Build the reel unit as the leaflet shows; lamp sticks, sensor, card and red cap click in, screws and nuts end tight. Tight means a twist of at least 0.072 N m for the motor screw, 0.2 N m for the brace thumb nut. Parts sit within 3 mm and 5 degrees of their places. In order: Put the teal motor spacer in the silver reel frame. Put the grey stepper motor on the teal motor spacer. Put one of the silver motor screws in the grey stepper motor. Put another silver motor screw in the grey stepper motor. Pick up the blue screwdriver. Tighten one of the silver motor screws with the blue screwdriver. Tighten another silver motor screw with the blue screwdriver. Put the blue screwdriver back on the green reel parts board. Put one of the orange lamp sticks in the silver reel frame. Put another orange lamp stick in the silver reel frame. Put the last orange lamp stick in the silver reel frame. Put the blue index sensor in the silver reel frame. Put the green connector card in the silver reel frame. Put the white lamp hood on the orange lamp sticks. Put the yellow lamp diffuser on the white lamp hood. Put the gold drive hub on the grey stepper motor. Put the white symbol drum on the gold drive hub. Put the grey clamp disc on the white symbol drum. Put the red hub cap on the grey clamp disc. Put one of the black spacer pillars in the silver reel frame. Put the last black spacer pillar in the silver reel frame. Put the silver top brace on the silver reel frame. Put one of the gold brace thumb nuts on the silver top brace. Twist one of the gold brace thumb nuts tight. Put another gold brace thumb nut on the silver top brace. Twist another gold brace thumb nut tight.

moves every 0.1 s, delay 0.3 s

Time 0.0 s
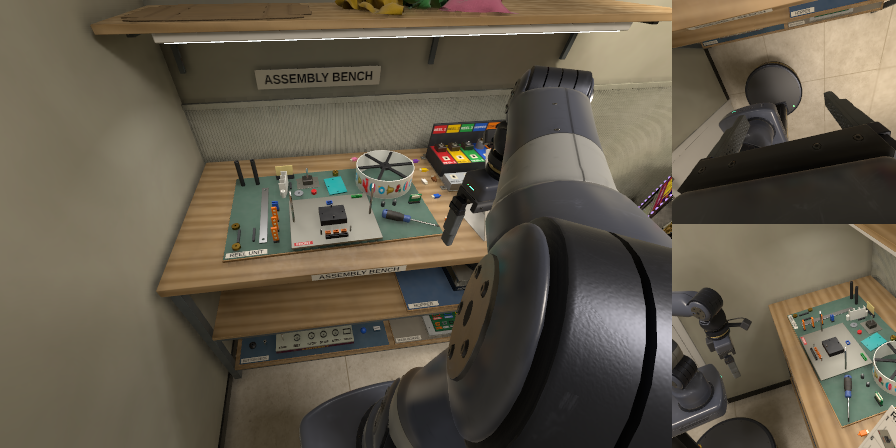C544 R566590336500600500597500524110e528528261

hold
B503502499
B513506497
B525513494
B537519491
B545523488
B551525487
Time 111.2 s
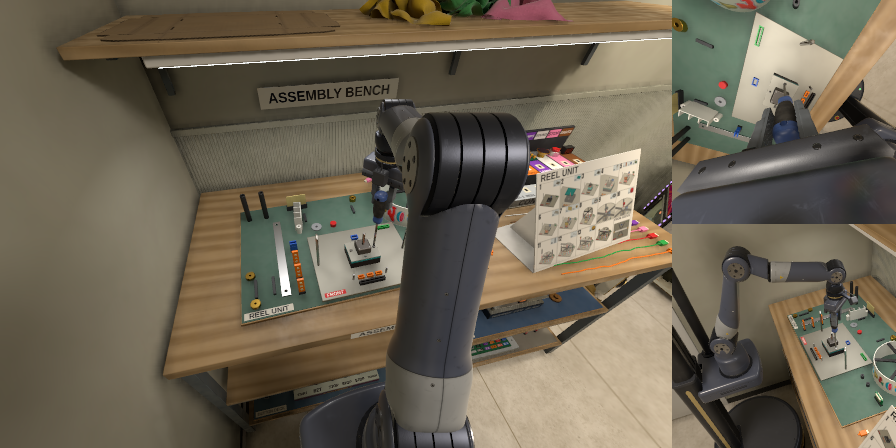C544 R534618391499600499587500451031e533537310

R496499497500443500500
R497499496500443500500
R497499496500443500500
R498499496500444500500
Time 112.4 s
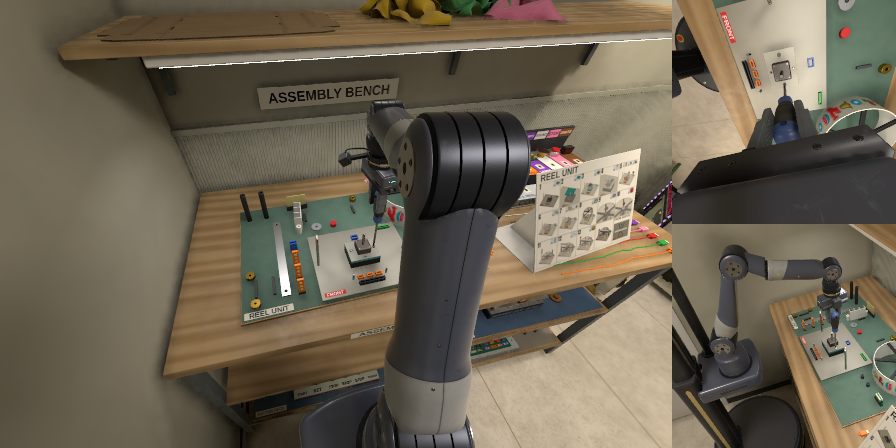C544 R530618388501600500466501594031e532536307

hold
hold
R499503501500524500500
R499503503500548500500
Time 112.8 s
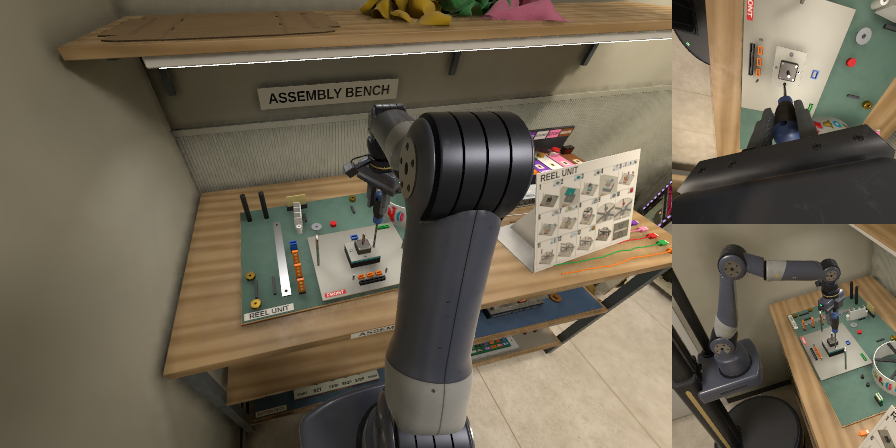C544 R531619388501600500431501573031e532535307

R500503504500557501500
R501503504500559501500
R501503504500559500500
R501503503500558500500
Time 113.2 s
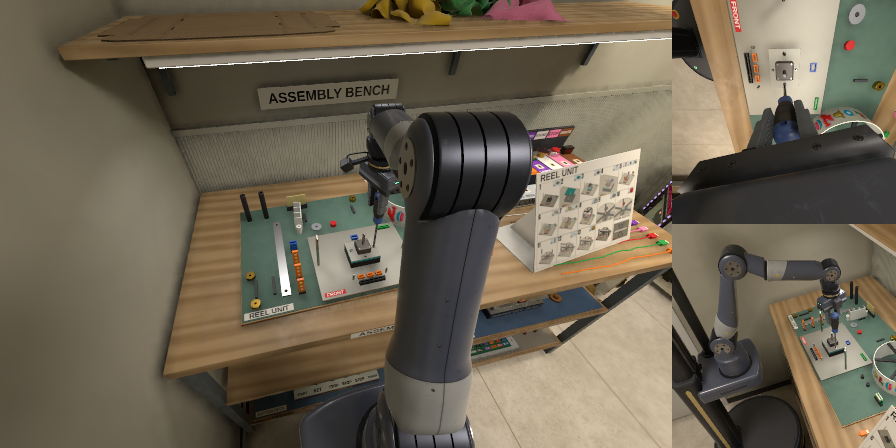C544 R530619388502600500450501586031e532536308

R502504503500559500500
R503504503500559500500
R503504502500559500500
R505504501500559501500
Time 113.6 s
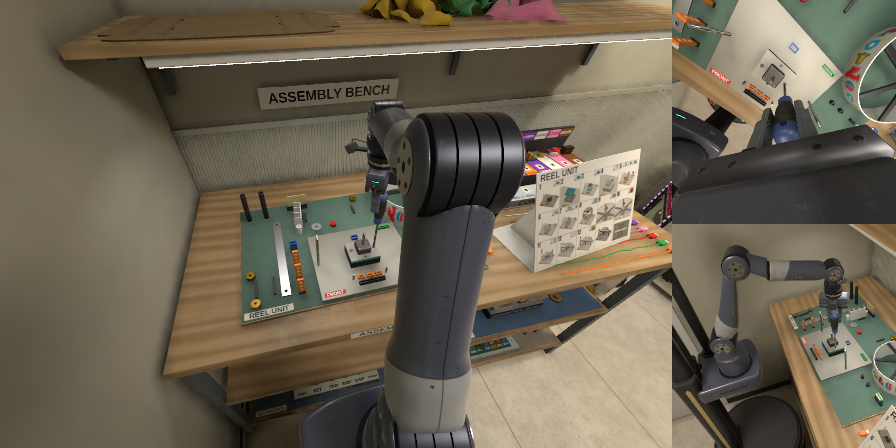C544 R531619390501600499542500591031e532537309

R506504501500559501500
R506504499500558501500
R504504499500558500500
R504504498500555500500
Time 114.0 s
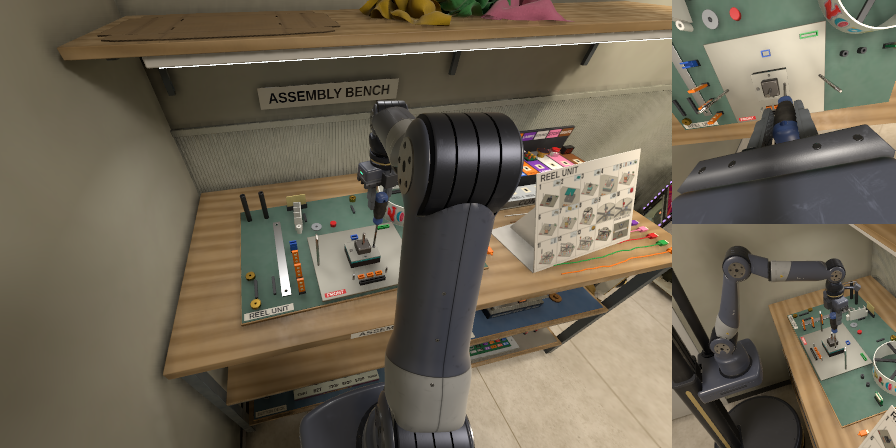C544 R532619391500600499596500527031e532537311

R503504498500543500500
R502504499500529500500
R501504499500522500500
R501504499500520500500
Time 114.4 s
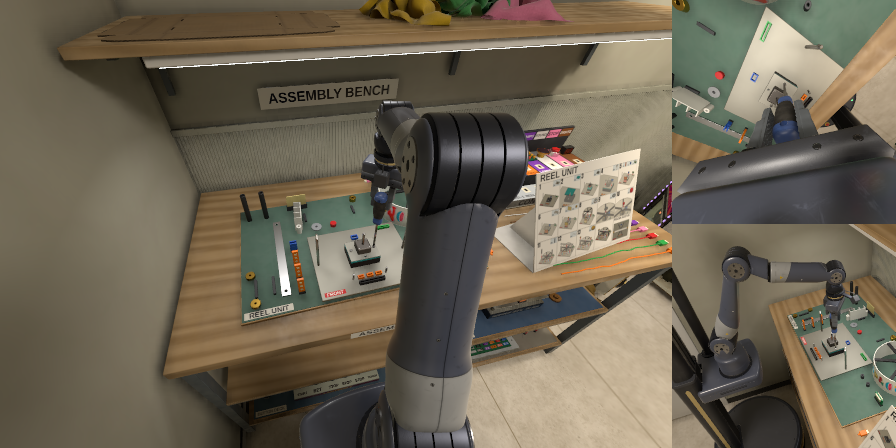C544 R534619391499600499585500447031e533537310

R501504499500520500500
R501504499500523500500
R501504497500536500500
R501504495501547500500
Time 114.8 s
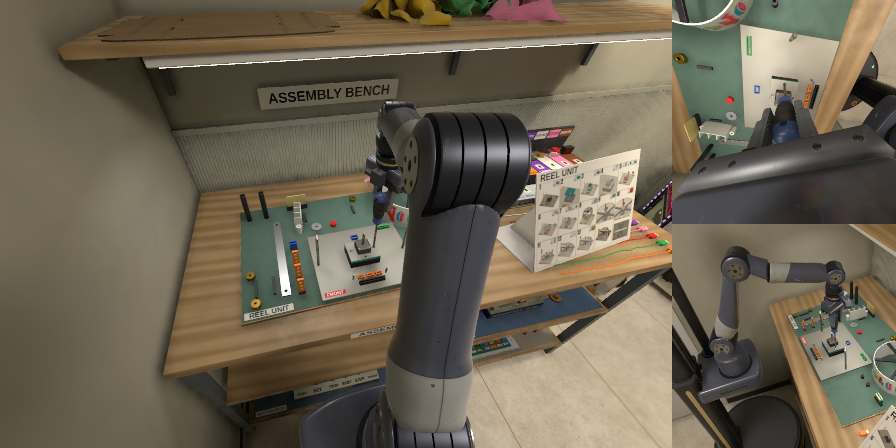C544 R534619390499600499560500420031e533537310

R501504495501541500500
R500504498500528500500
R500504500499521500500
R500504499500520500500
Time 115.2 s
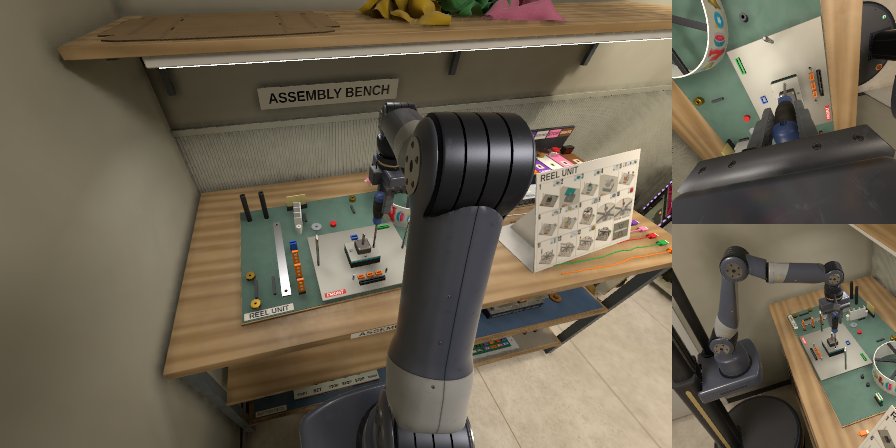C544 R535619389499600500514500401031e533536308

R500504499500520500500
R500504498500523500500
R499504498500536500500
R499503497500546500500
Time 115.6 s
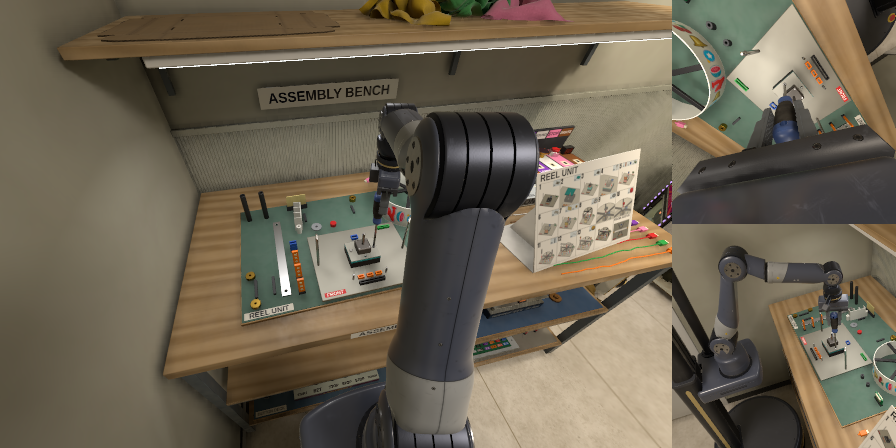C544 R535619388499600500479500402031e533536308

R499500498500530500500
R499497500500503499500
R501496500501475499500
R503497502501454500500
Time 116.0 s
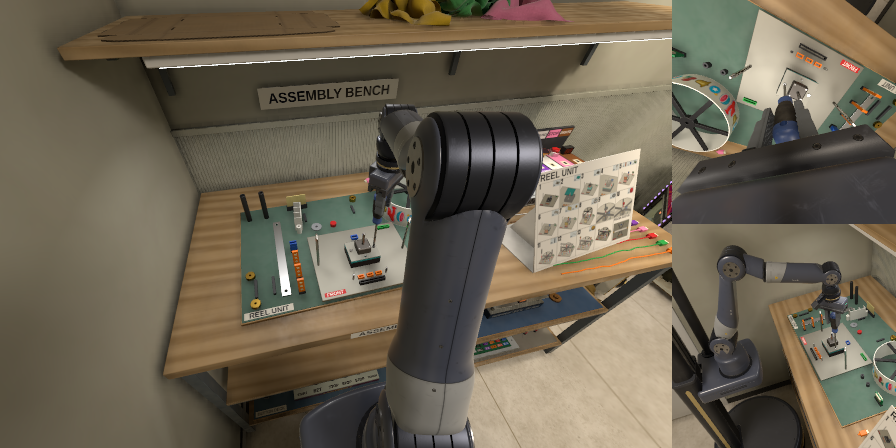C544 R534619388499600500435500424031e533535307

R502499504500445500500
R501500504500443500500
R500500504500443500500
R500499504500444500500
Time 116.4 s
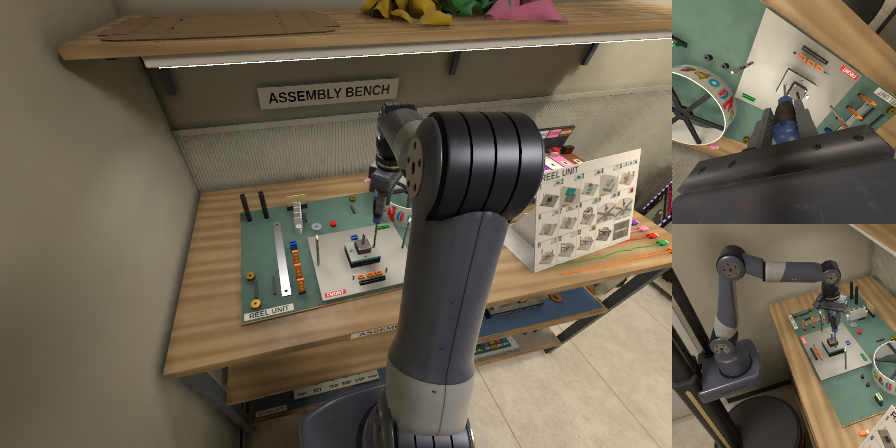C544 R535618388499600501459501409031e533535306

R499499503500444500500
R497499502500444500500
R496499502500443500500
R496500502500443500500
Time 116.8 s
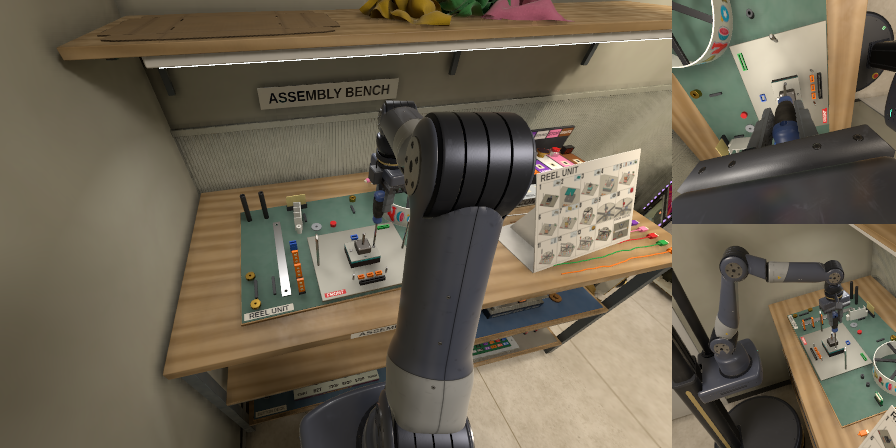C544 R535618390499600500532500405031e533536309

R496500501500442500500
R496499500500444500500
R496499498500444500500
R496500497500443500500
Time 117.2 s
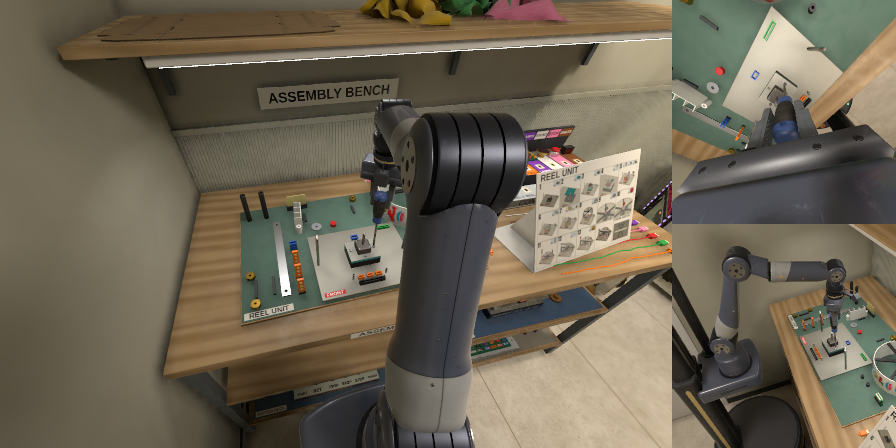C544 R533618391500600499596500471031e533537310

R497500497500443500500
R498499497500444500500
R498499496500444500500
R498499495500443500500
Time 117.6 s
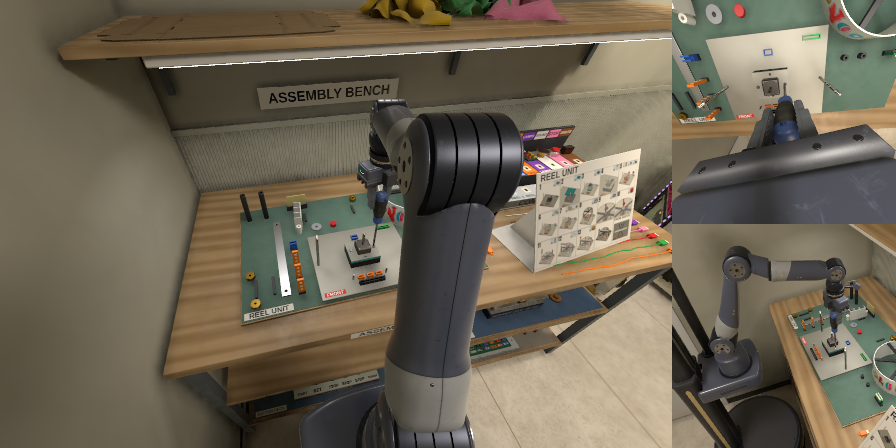C544 R531618391500600499585500552031e532537310

R499499495500443500500
R501499495500443500500
R502499495500444500500
R503500495500447500500
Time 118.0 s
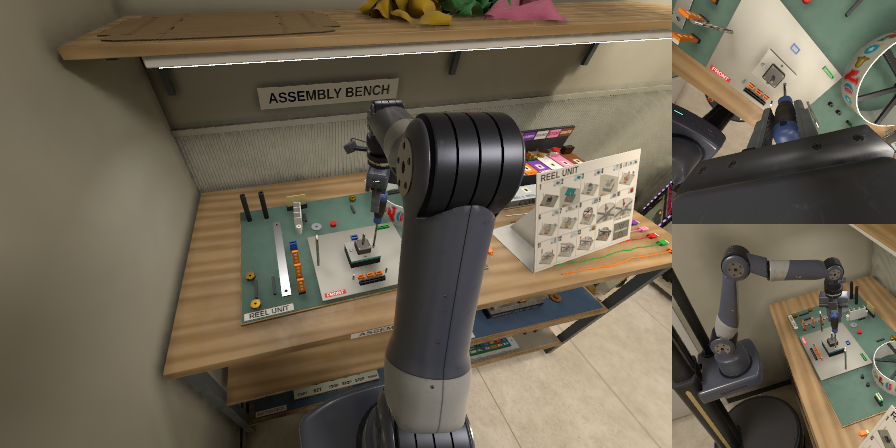C544 R530618390501600499518501598031e532536309

R502503497500467500500
R501505499500487500500
R500504499
hold
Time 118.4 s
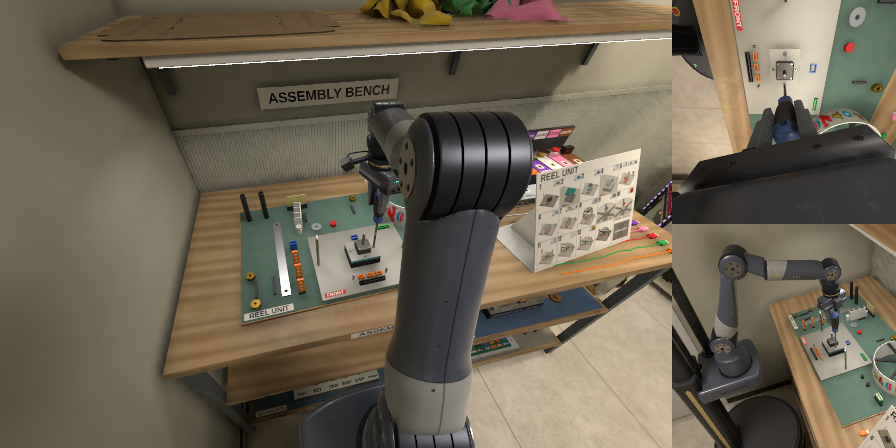C544 R530618388501600500448501585031e532536307

hold
hold
R501504501500524501500
R500503503500548501500
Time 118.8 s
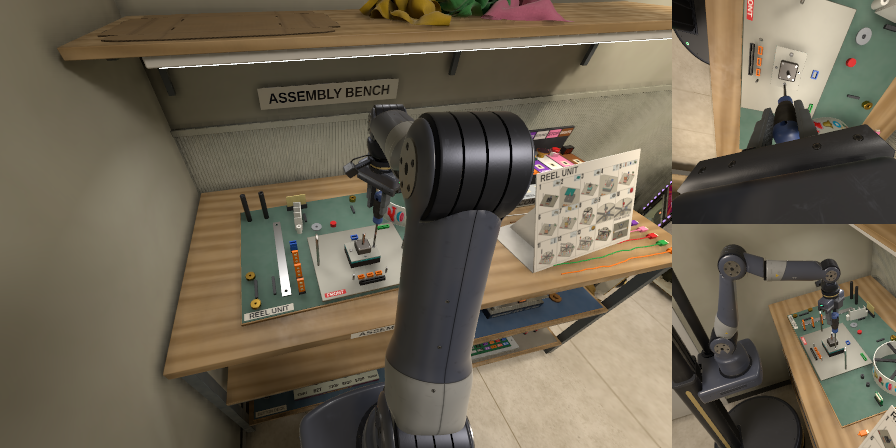C544 R531619388501600500431501573031e532535307

R499504504500558500500
R499504503500556500500
R500504503500544500500
R500504503499529500500
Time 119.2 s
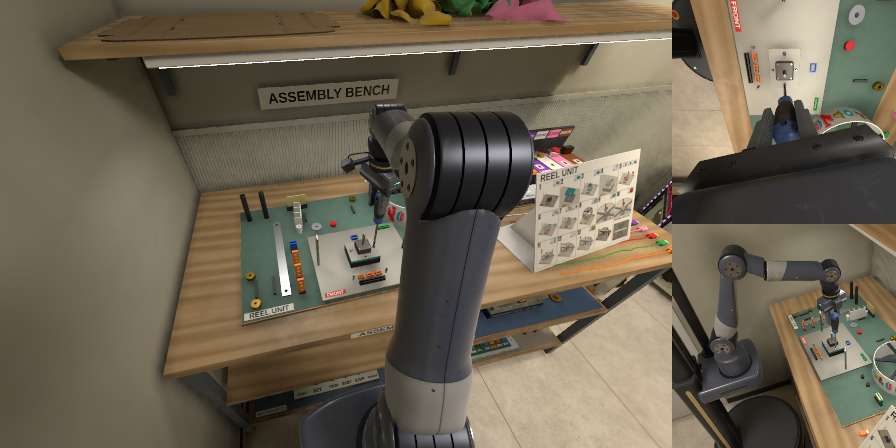C544 R531619388501600500459500591031e532536308

R500504502499521500500
R500504501500520500500
R502503499501520501500
R502503501500523501500
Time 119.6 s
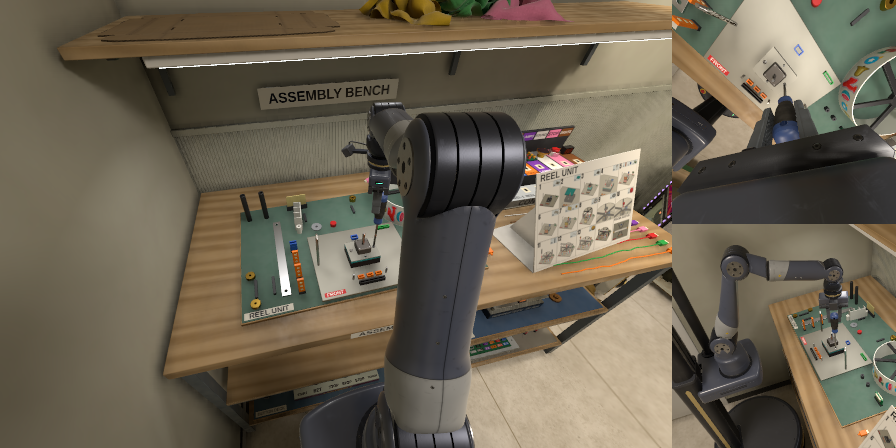C544 R530619390501600499521501598031e532537310

R503504502500536501500
R502504502500550500500
R503504502500557500500
R503504502500556500500
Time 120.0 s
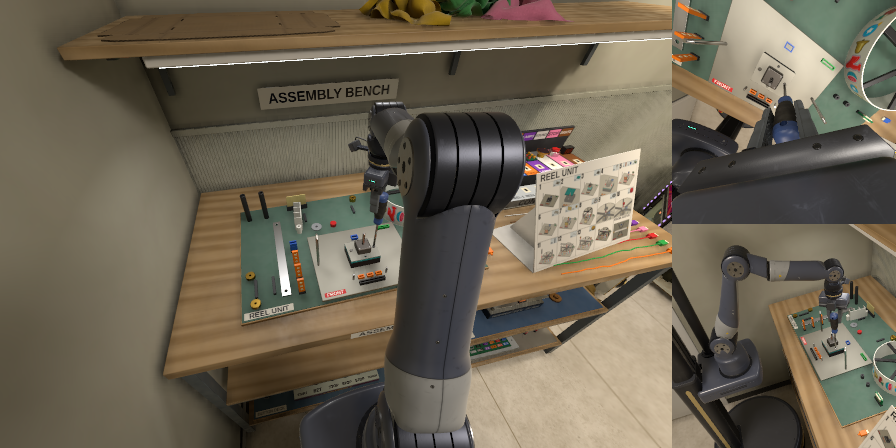C544 R531619390501600499549500587031e532537310

R504504501500543501500
R503504500500528501500
R501504500500522500500
R501504500500520500500
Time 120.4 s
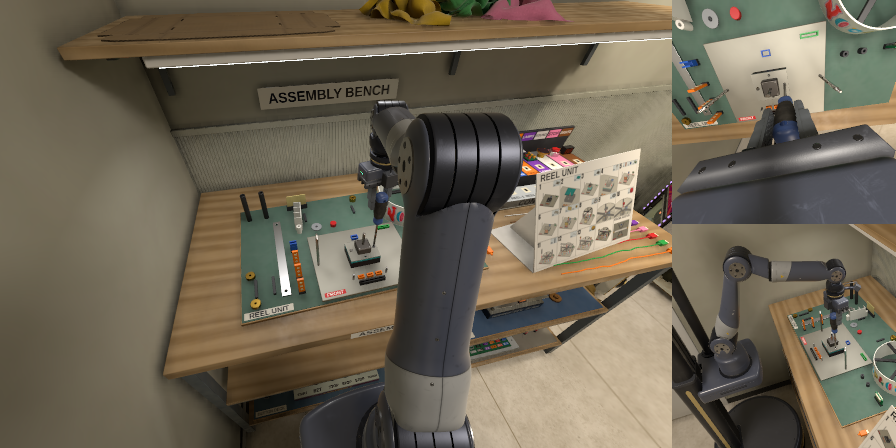C544 R532619391500600499596500529031e532537311

R501504500500520500500
R503504499501520501500
R500499500500495500500
hold
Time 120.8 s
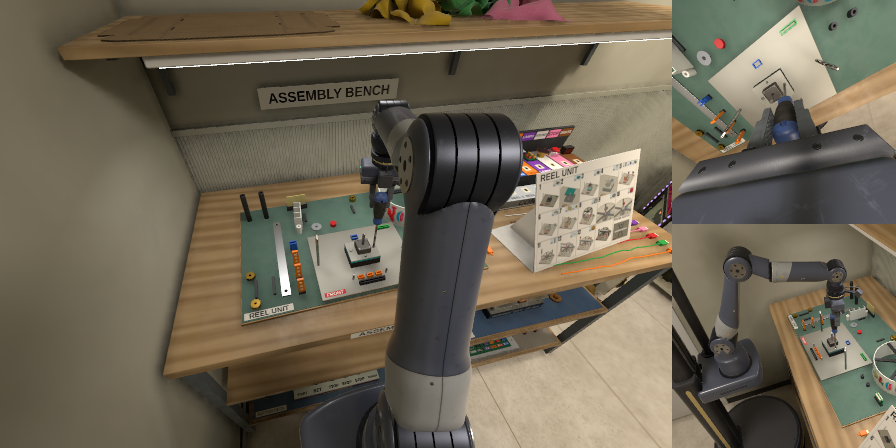C544 R533619391500600498600500494031e533538311

R499500500
hold
hold
hold
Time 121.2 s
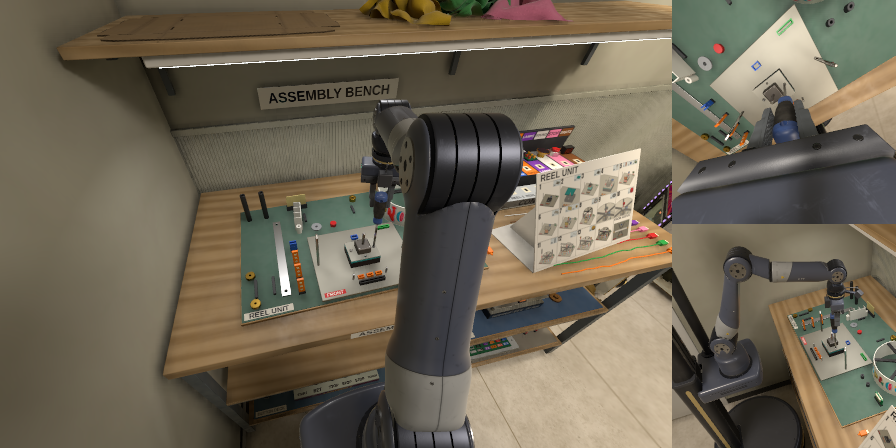C544 R533619391500600498600500491031e533538311

R500501499
R501501499500506500500
R501501499500513500500
R502501499500516500500
R502501499500515500500
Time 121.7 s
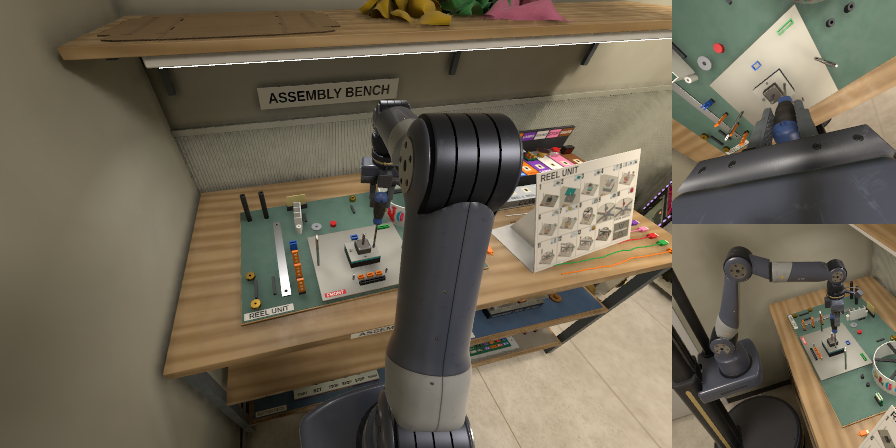C544 R533619391500600498600500491031e533538311

R501501499500510500500
hold
hold
R501501499500506500500
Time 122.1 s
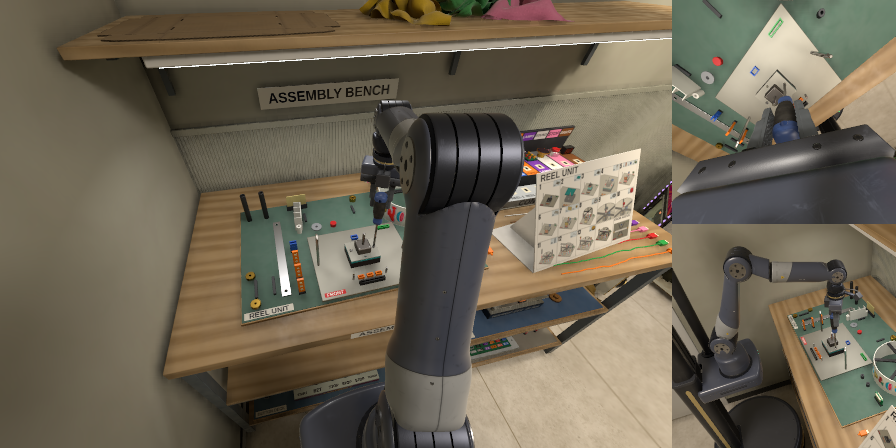C544 R533619391500600498596500472031e533538311

R501501499500512500500
R502501499500514500500
R501501499500513500500
R501501499500509500500
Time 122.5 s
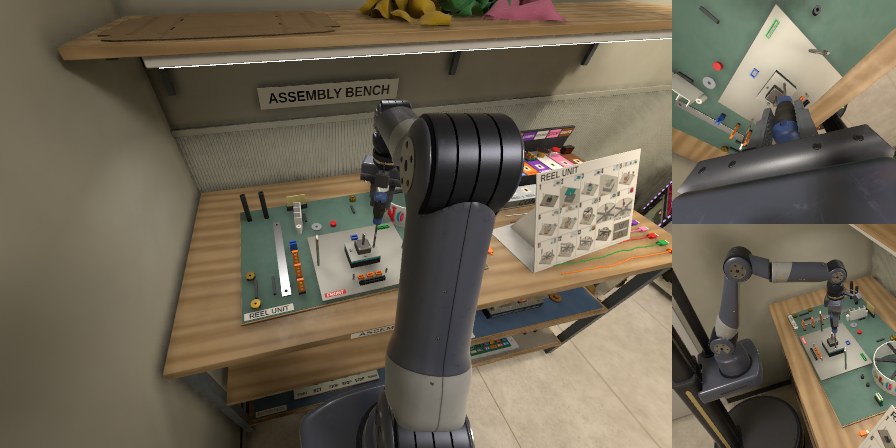C544 R533619391500600498594500466031e533537311

hold
hold
R500501500500497500500
R500500500500494500500
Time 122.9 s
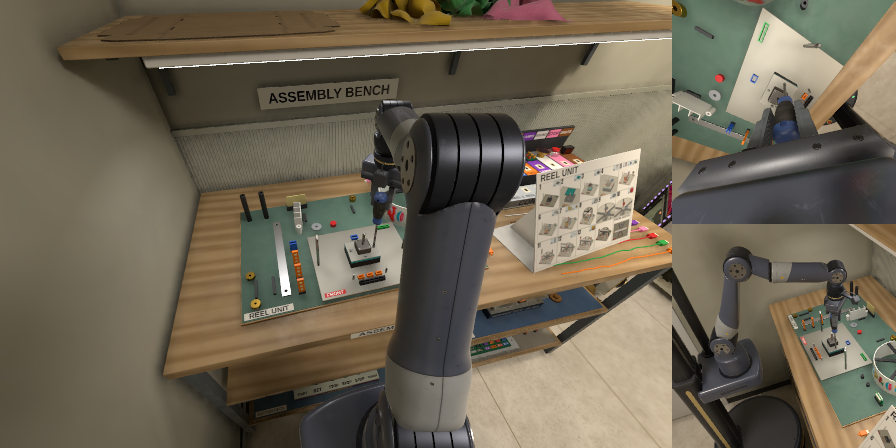C544 R534619391499600498587500451031e533537311

R500497498501493500500
R500494498501495500500
R501490499500496500500
R501488498500495500500
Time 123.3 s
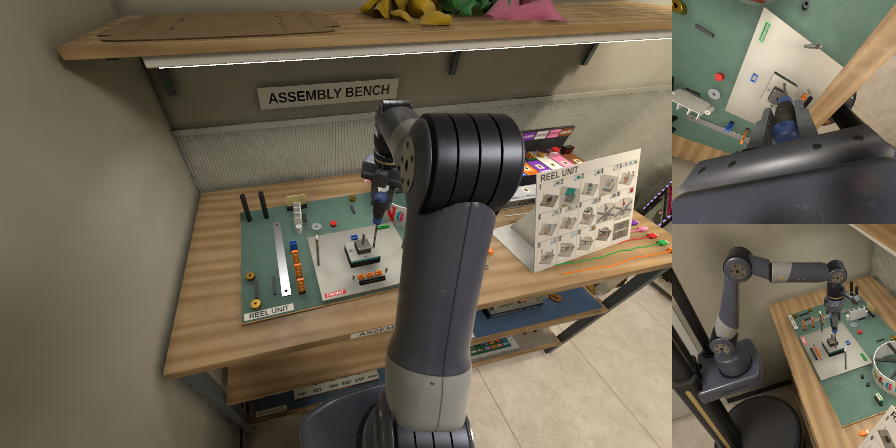C544 R534619391499600498589500454031e533538311

R501491494500491500500
R502496492500487500500
R502499489500481500500
R502499487500476500500
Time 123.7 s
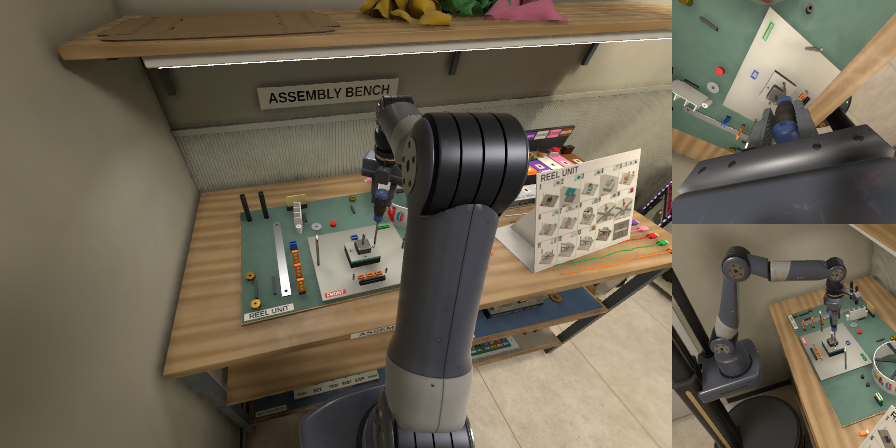C544 R534616391500600499592500461031e533537309

R501499486500470500500
R498499485500466500500
R493499486500462501500
R488499489500458501500
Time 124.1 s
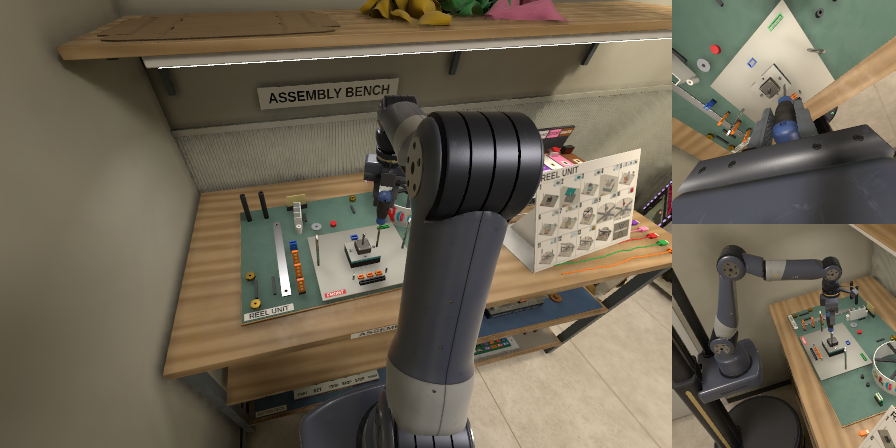C544 R534615386500600499599500487031e533535306

R483499490501456500500
R481499490501455500500
R479499491500454500500
R480500492500455500500
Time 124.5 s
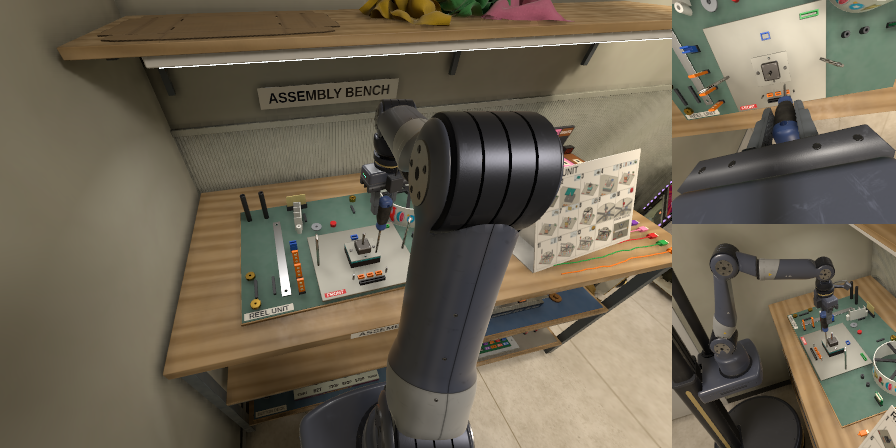C544 R531615381500600499590501543031e532533301

R480500492500454500500
R481499493500455500500
R483499497500455500500
R487499501500456500500
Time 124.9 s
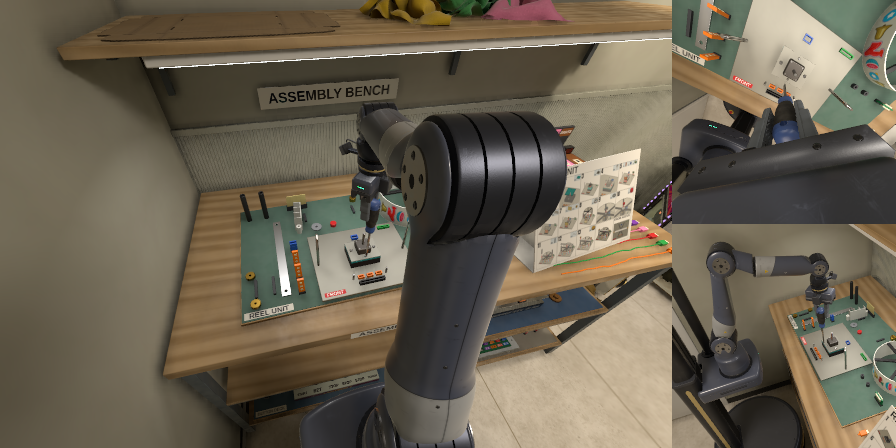C544 R524615378501600500551500586031e530532297

R491500505500460500500
R495500508500463500500
R498500510500468500500
R499499510500473500500
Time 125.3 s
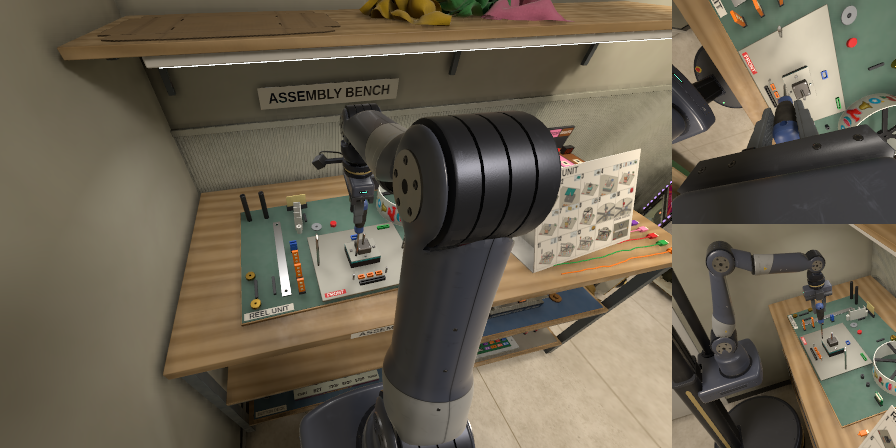C544 R515614376501600500478500598031e528532297

R500499509500479500500
R500500505501483500500
R500500503501488500500
R500499502500493500500
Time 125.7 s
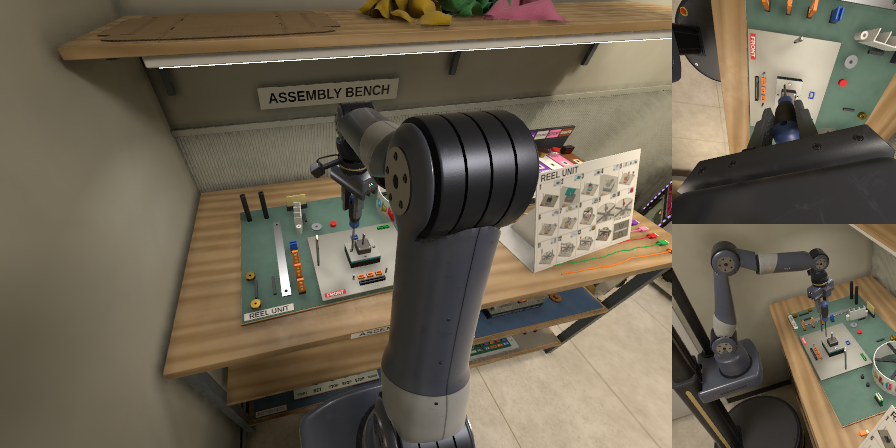C544 R514615380501600500435501576031e527533300

R501499501500497500500
hold
hold
hold
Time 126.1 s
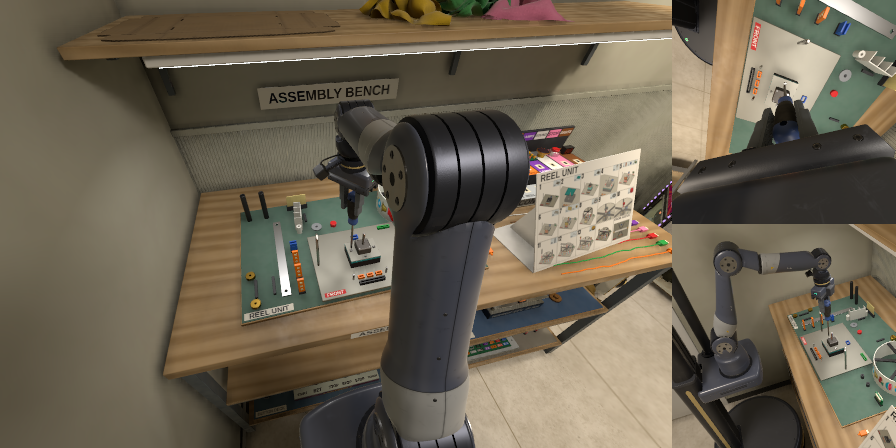C544 R513615382501600501421500562031e527534302

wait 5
R501504499
R501507500
R501507500
R501505500
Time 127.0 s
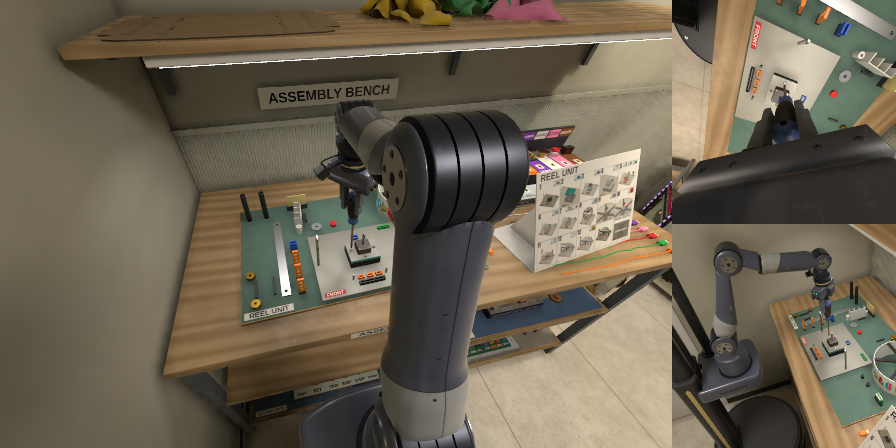C544 R514615382501600501421500561031e527534302

R501504499
R501503499
hold
hold
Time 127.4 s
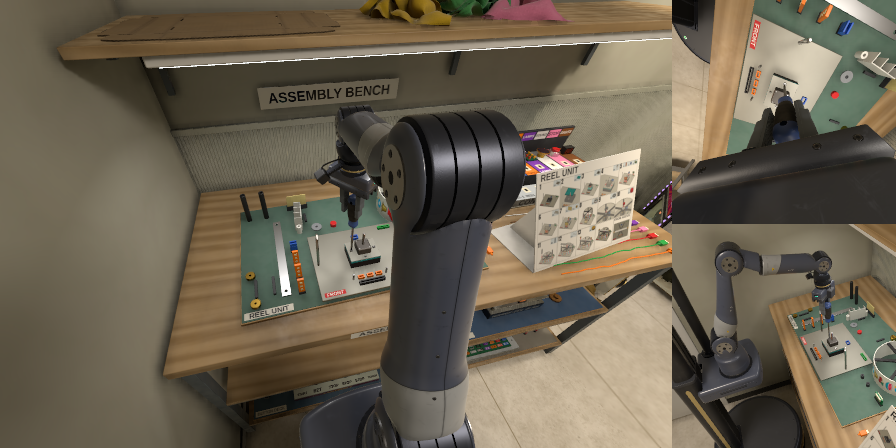C544 R514618383501600501421500561031e527534303

R500504500500523500500
R499504502500547500500
R499504504499557500500
R499503505499558500500
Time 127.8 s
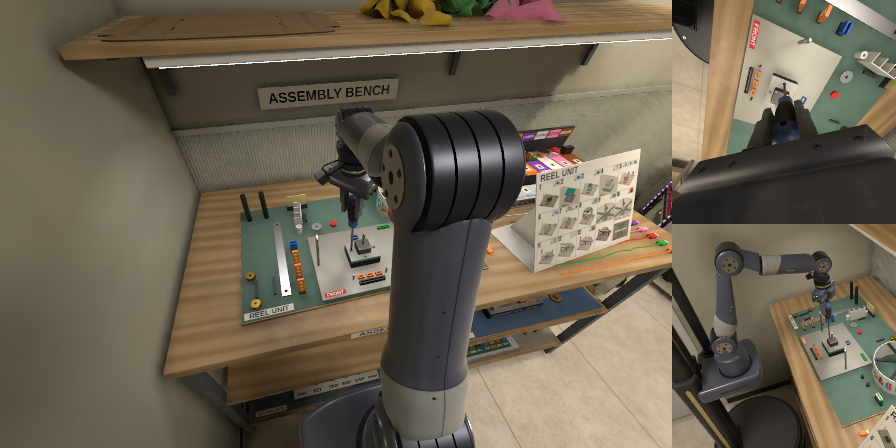C544 R514618383501600501423500564031e527534303

R501503504500558500500
R502503504500556500500
R502503503500542500500
R502503501500528500500
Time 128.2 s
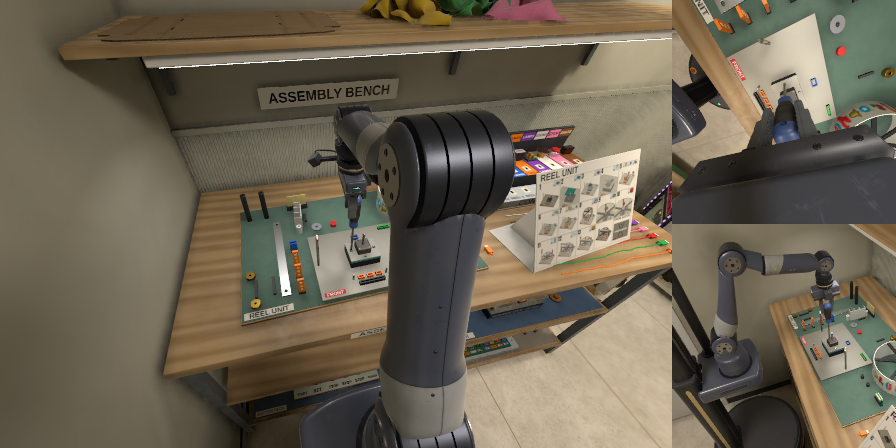C544 R513618385501600500496500600031e526535305

R502503501500520500500
R502503501500519500500
R502503501500520500500
R503503501500522500500
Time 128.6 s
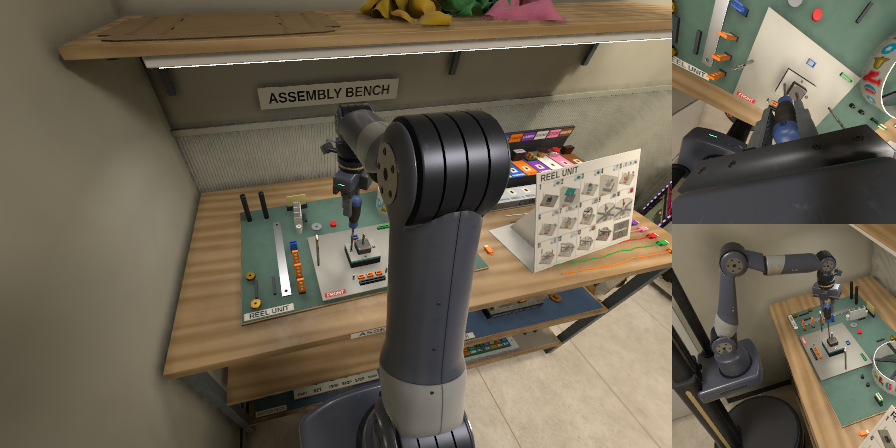C544 R513618386501600500549500587031e526535306

R504503501500535500500
R504504501500550499500
R505504501500557499500
R505504500500557499500
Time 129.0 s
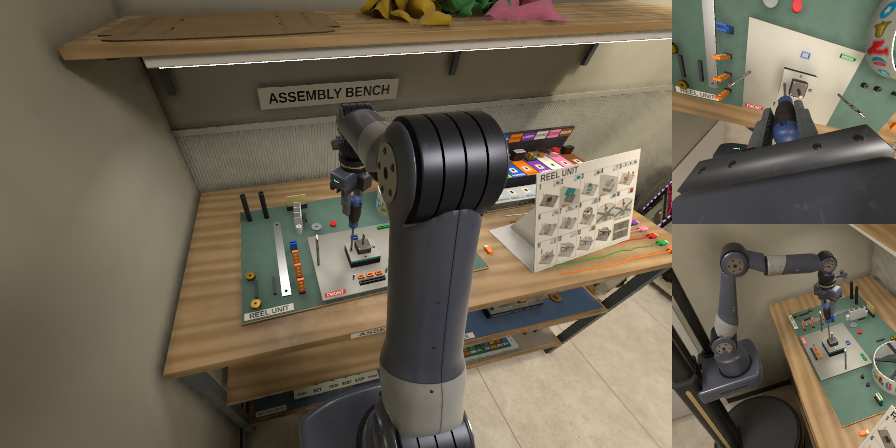C544 R514618387500600499574501567031e527536307

R506504499500558500500
R505504498500558499500
R504504497500558499500
R504504496500557499500
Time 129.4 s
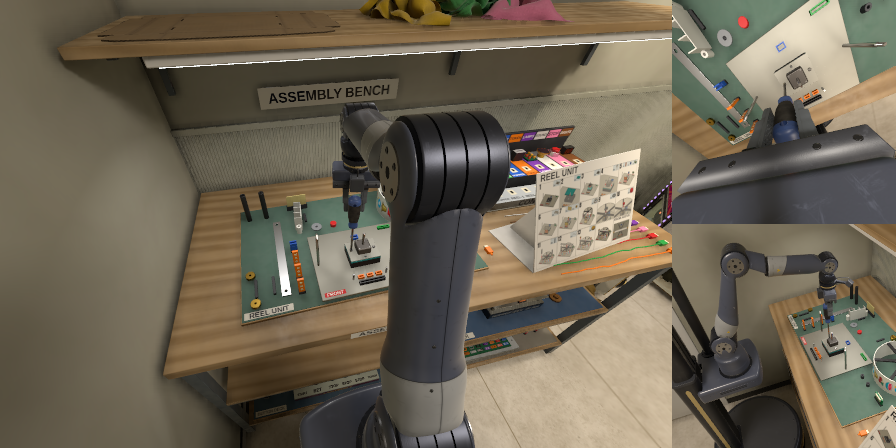C544 R515618387500600499600500501031e527536308

R505504495500558500500
R504504495500555500500
R502504497499542499500
R501504498499527499500
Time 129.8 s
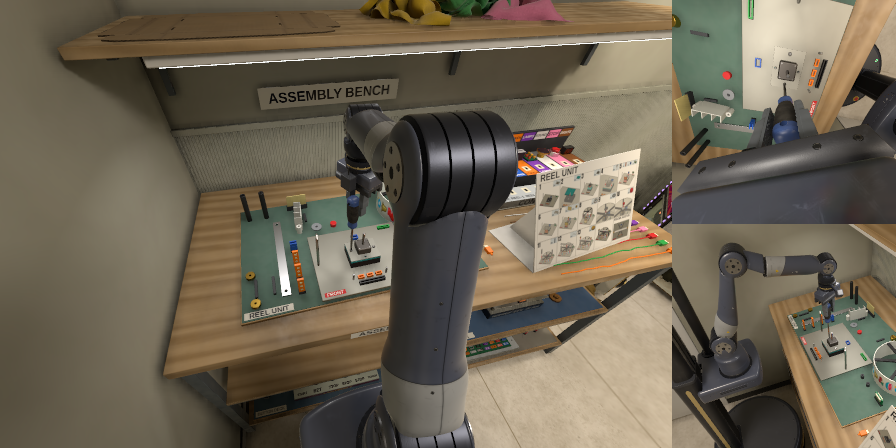C544 R517618386499600500557500418031e528535306

R501504497500520499500
R500504497500520499500
R500504497500520499500
R502504498499522500500
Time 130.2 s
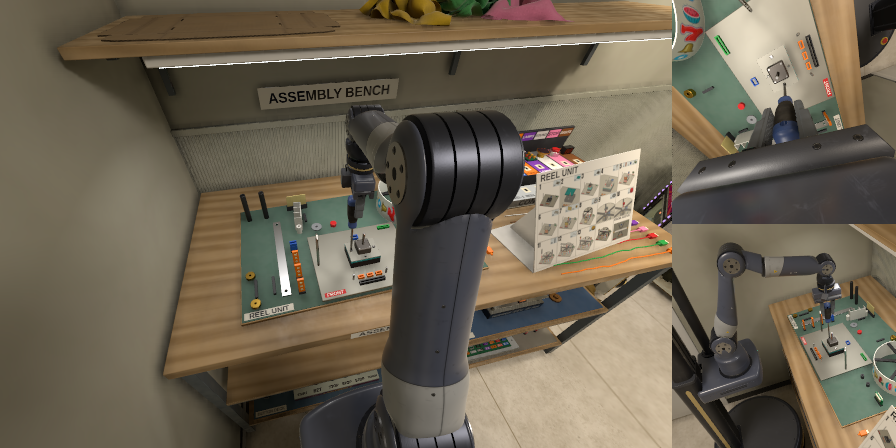C544 R518618385499600500506500400031e528535305

R501504498499535500500
R500503497499545500500
R499500496500528499500
R500497498500502499500
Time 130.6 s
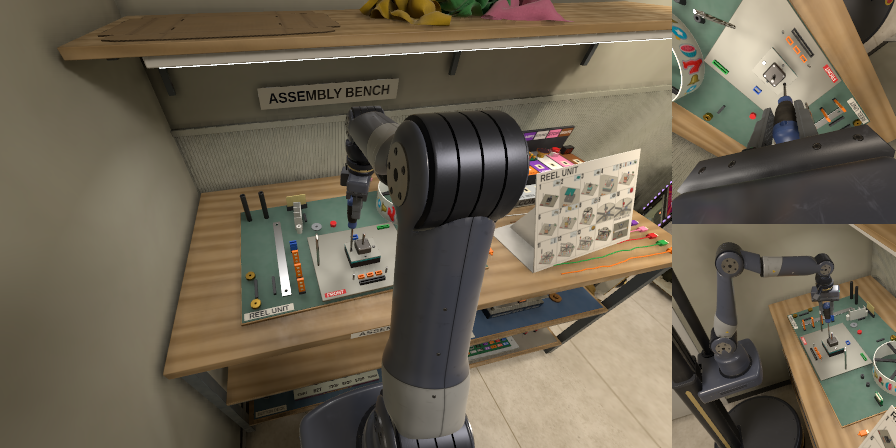C544 R517618384499600501479500402031e528534304

R501496501500474499500
R503497504499454500500
R502499503500446500500
R501499504500445500500
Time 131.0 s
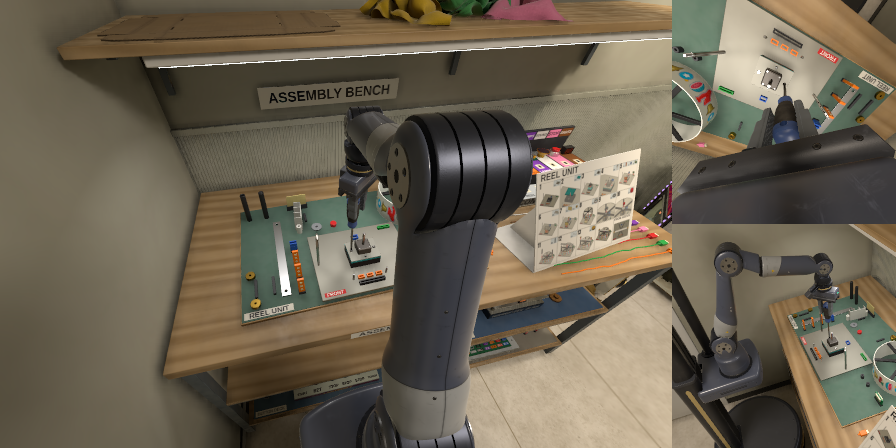C544 R517618383499600501449500414031e528534303

R500499504500444500500
R500500504500443501500
R499500503500444501500
R497499503500443500500
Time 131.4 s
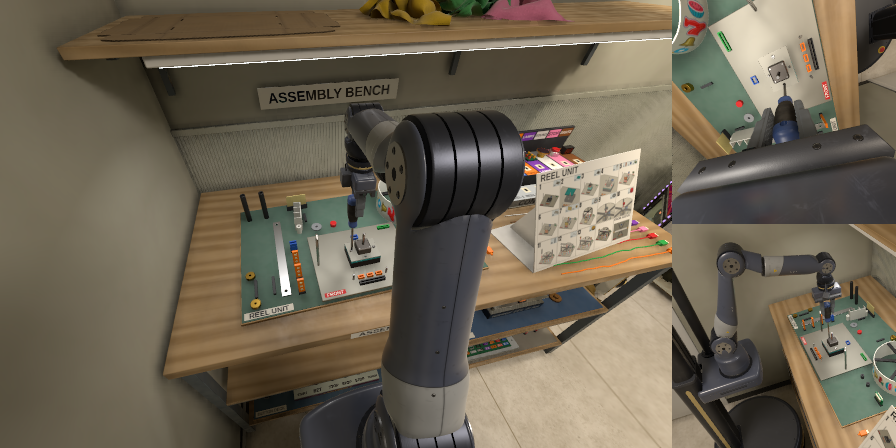C544 R518617385500600500516500401031e528535305

R497499501501442500500
R496499500501443500500
R496499500500443500500
R496499499500444500500
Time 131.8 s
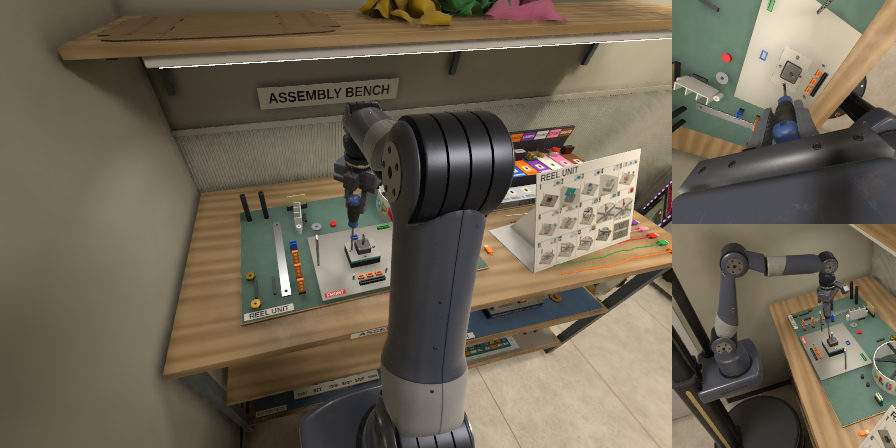C544 R517617387500600499589500455031e528536307

R496500498500444500500
R496499497500443500500
R497499497500443500500
R498499496500443500500
